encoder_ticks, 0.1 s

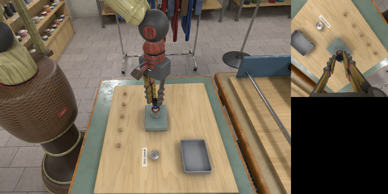R joints -9 24 27 78 0 51 -67, 669 98 136, 0 0 -100, -97 25 0, 26. Torso joints 258. Camera 864 -331 623, -34 62 -71, 90 43 -6
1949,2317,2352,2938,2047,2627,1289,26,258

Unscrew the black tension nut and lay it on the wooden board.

1948,2315,2352,2939,2048,2629,965,22,258
